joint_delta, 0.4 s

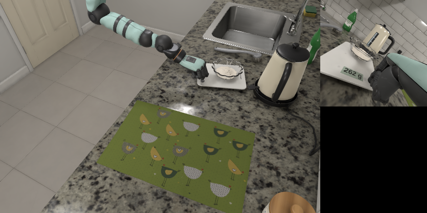R joints 0 -11 95 -4 -25 0, 466 37 31, 37 3 -93, 92 7 38, 0, tips 21 43 81, 20 46 124, 5 44 75, -11 40 66, -27 38 60. Torso joints 494. Base. Camera 685 -783 738, -32 60 -73, 89 46 -1

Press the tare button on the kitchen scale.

R500502492502502498500t500500500i500501500m500500500r500500500l500500500 B500500500
